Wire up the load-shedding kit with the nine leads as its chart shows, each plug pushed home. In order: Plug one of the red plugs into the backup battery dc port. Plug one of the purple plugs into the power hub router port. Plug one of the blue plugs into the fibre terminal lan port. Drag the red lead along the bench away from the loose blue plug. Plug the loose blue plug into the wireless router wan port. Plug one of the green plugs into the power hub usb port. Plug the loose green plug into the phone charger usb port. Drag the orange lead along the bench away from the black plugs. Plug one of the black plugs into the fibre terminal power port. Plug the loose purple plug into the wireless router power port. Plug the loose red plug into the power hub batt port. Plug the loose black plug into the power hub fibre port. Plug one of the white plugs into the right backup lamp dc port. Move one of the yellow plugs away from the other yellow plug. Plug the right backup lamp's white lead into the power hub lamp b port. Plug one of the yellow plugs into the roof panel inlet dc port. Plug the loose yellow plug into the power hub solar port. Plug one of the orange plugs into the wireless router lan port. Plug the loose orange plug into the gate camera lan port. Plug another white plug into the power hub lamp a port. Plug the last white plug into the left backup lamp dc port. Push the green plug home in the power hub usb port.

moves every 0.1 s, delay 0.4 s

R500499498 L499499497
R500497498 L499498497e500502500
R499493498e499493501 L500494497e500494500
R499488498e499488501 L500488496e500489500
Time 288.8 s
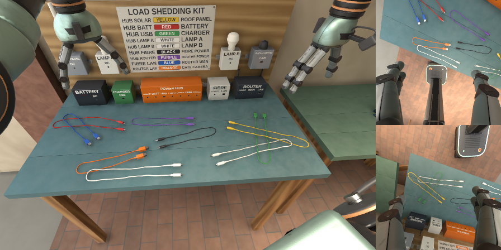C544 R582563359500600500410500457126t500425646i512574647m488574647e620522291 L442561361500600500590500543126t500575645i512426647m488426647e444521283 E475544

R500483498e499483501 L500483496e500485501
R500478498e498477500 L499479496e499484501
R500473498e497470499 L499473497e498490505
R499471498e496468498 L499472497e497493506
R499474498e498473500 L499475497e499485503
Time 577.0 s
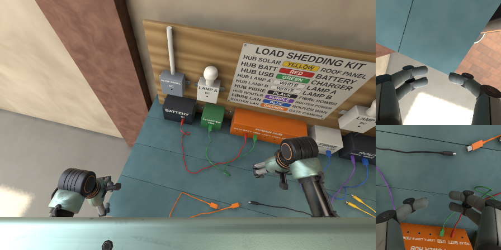C558 R581678299501600500400501505036t500473630i512526631m488526631e592621221 L425689286500600500520500402036t500527630i512474630m488474631e414618208 E500558

hold
hold
R500499500 L499500500
hold
B500497498
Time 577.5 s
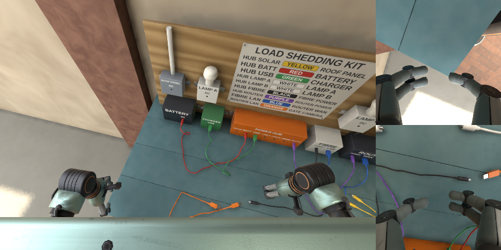C558 R587684287500600501400500501036t500473630i512526631m488526631e603611211 L425689286500600500520500402036t500527630i512474630m488474631e414618208 E500558

B499489493
B499479487
B498470481
B497462475
B496453469
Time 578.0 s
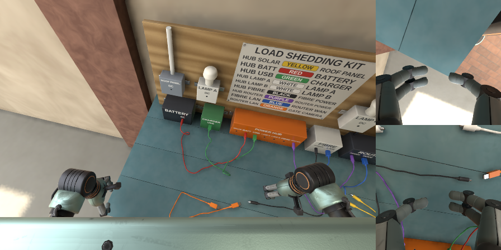C558 R588684287501600500400501501036t500473630i512526631m488526631e604611210 L426689286501600500520500402036t500527630i512474630m488474631e416618208 E500558

B496446465
B495439461
B494436459
B493432455
B493429453
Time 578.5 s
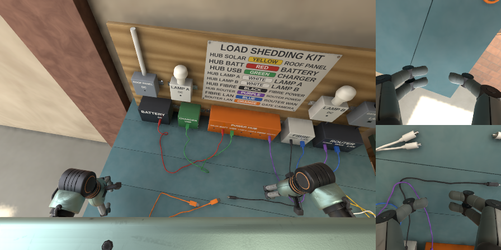C558 R588684287500600500400500501036t500473630i512526631m488526631e604611210 L426689286500600500520500402036t500527630i512474630m488474631e415618208 E500558

B494430454
B494428453
B494431455
B493432455
B494438459
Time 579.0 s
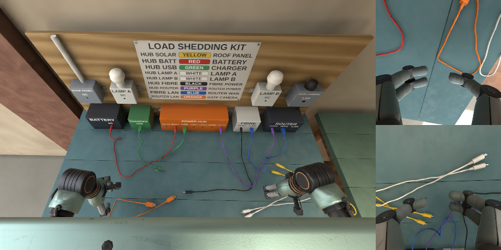C558 R587684287500600500400500501036t500473630i512526631m488526631e603611210 L425689286500600500520500402036t500527630i512474630m488474631e414618208 E500558

B495442462
B496448466
B496456471
B497464476
B498472482
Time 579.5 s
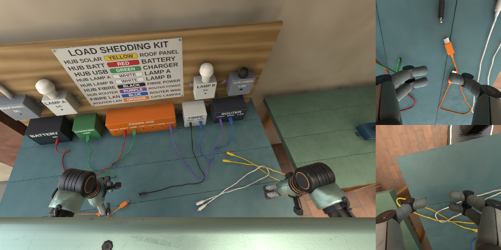C558 R587684287500600500400500501036t500473630i512526631m488526631e602611211 L425689286500600500520500402036t500527630i512474630m488474631e413618208 E500558

B499482488
B500491494
hold
hold
hold
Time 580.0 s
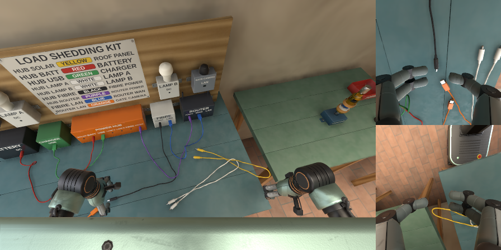C558 R586685287500600500400500501036t500473630i512526631m488526631e601611211 L424689286500600500520500402036t500527630i512474630m488474631e412618209 E500558

hold
hold
L501508500500497500500t500498500i500501500m500502500
L499518502500494500500t500495500i500505500m500505500
L498523503500492500500m500505500
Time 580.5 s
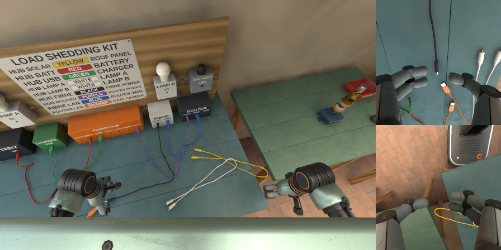C558 R587684287500600500400500501036t500473630i512526631m488526631e604611210 L426689286500600500520500402036t500527630i512474630m488474631e415618208 E500558

L498523502500493500500i500505500m500505500
L498520501501495500500t500498500
L499517500t500498499i500502500
L500513500t500497498i500504499m500504499
L500510500t500499500i500501500m500501500
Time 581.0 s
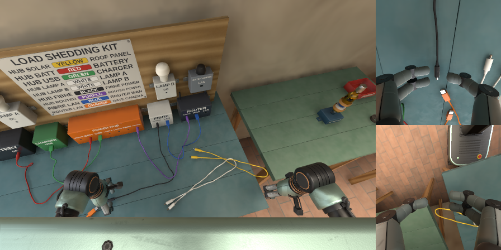C558 R587684287500600500400500501036t500473630i512526631m488526631e603611211 L425698287500600500530500405027t500522630i512479630m488479631e418620210 E500558

L500506500t500497499i500503499m500503499
Lt500500501i500499501m500499501
Lm500498501
hold
Lt500497501i500503501m500503501
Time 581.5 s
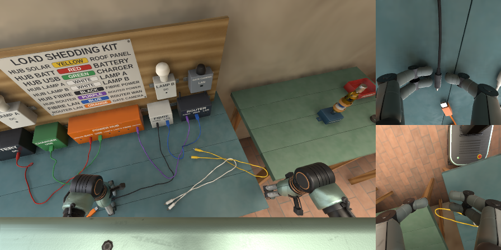C558 R587684287500600500400500501036t500473630i512526631m488526631e603611211 L424704287500600500532500405020t500520629i512482630m488483630e420621212 E500558

Lt500496501i500504501m500504501
hold
Lt500497500i500505500m500505500
Lt500497500i500505500m500505500
Li500505500
Lt500502501i500504501m500499501
Lt500498499i500502499m500502499
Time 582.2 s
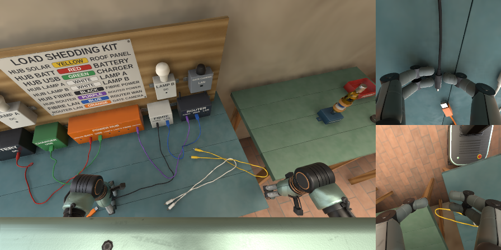C558 R587684287500600500400500501036t500473630i512526631m488526631e603611211 L425704287500600501532501405012t500515629i512486630m488486630e420621212 E500558

Lt500490494i500507496m500508496
Lt500483489i500512492m500514492
L499500498t500482488i500515491m500516491
L499493498
L500484499
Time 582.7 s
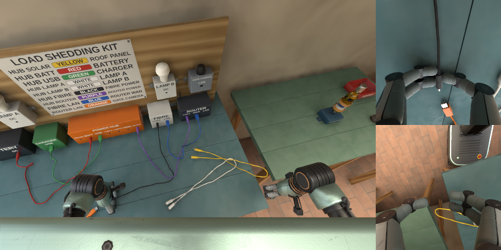C558 R587684287500600500400500501036t500473630i512526631m488526631e603611211 L425704287500600501532501405007t500514629i512491630m488489630e420621212 E500558

L501478505500503500500t500483489m500516491
L502476511501506500500t500483488i500515491
L505476523502513501500
L508478533503520501500
L509483538503527500500
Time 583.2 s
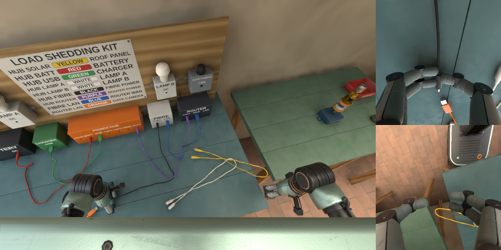C558 R587684287500600500400500501036t500473630i512526631m488526631e603611211 L425700287500600501531501405003t500511628i512492629m488490630e419620211 E500558

L508488538503532499500
L508494536503535499500
L508498534504536499500
L507501533504536498500
L507501532503536498500
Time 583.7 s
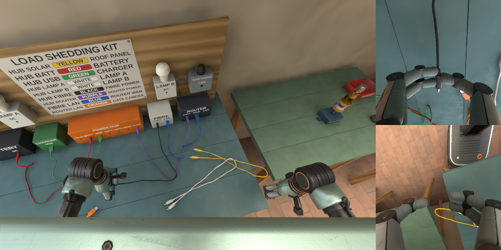C558 R587684287500600500400500501036t500473630i512526631m488526631e603611210 L428690302500600505498505400003t500511628i512492629m488490630e422625222 E500558

L506500532502536498500
L506500533502536498500
L506502536502536497500
L505504538502534497500
L501507541501529497500
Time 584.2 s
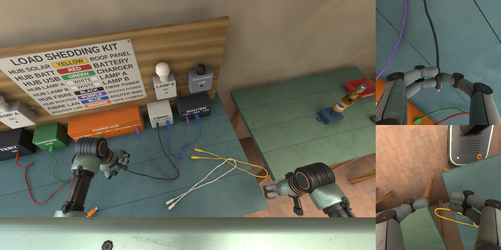C558 R587684287500600500400500501036t500473630i512526631m488526631e603611210 L432689320508599508438511422003t500511628i512492629m488490630e426628238 E500558

L498509539501521498500
L495509533501511499500
L494509525501504500500
L496505513
hold
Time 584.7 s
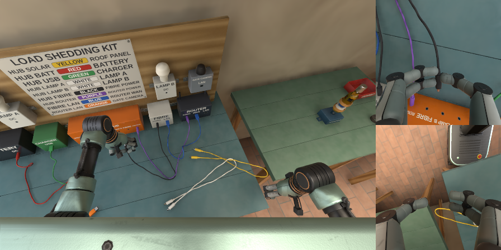C558 R587684287500600500400500501036t500473630i512526631m488526631e603611210 L435692340516599503406516469003t500511628i512492629m488490630e428625262 E500558

hold
hold
hold
hold
L499499507500503500500
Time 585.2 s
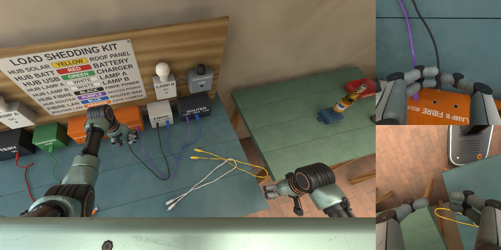C558 R587684287500600500400500501036t500473630i512526631m488526631e603611210 L433695349517599502405517476003t500511628i512492629m488490630e429623269 E500558

L498499514500505500500
L498498516500504500500
L498498514500503500500
L499499510
L499499505
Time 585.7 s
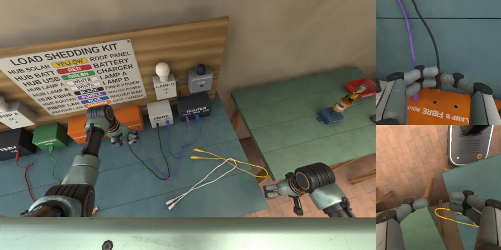C558 R587684287500600500400500501036t500473630i512526631m488526631e603611210 L433695351517599502404517478003t500511628i512492629m488490630e429621273 E500558

L499500502
L499501502
L499500503
L498498504
L497498507
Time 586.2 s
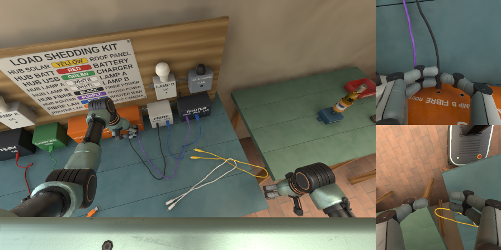C558 R587684287500600500400500501036t500473630i512526631m488526631e603611210 L433695356517599501403517481003t500511628i512492629m488490630e429618279 E500558

L496497511
L496497514
L495496516
L496497514
hold
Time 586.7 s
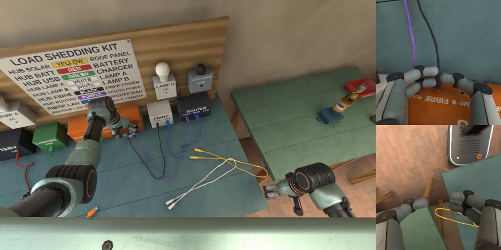C558 R587684287500600500400500501036t500473630i512526631m488526631e603611210 L432696359517599501403517481003t500511628i512492630m488490630e429616283 E500558

hold
hold
L498498504
L500499497
L501499497t500482488i500516491m500517490
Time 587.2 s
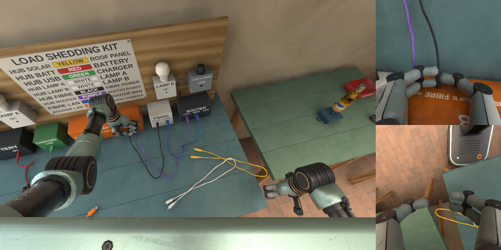C558 R587684288500600501400500501036t500473630i512526631m488526631e602611212 L431696361517599500403517481003t500511628i512492630m488490630e429614287 E500558

L501499497
hold
L500499498
hold
hold
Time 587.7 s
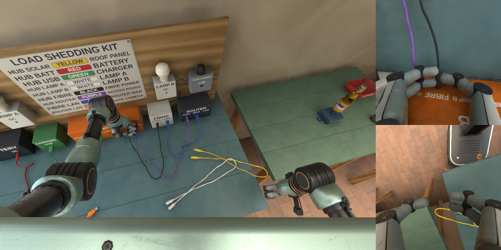C558 R587684287500600500400500501036t500473630i512526631m488526631e603611210 L432696359517599501403517481003t500511628i512492630m488490630e430616281 E500558

L500500499
Lt500489492i500508494m500510493
L500499498t500503499i500494499m500495499
L500497497t500514501i500485500m500485500
L500489492t500517502i500483501m500484500
L501481485500500502500i500486501
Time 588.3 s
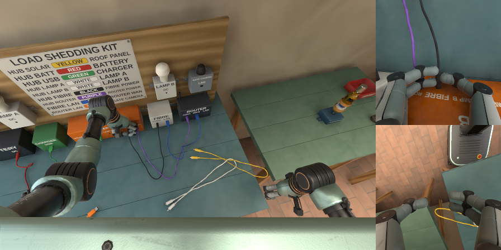C558 R587684287500600500400500501036t500473630i512526631m488526631e603611210 L432696359517599501403517481003t500511628i512492630m488490631e430616282 E500558

L505481471499500507500t500505500i500494500m500495500
L510483458499498510500i500498500
L508483453498487510500
L503481455498475508500
L497481463498467505500
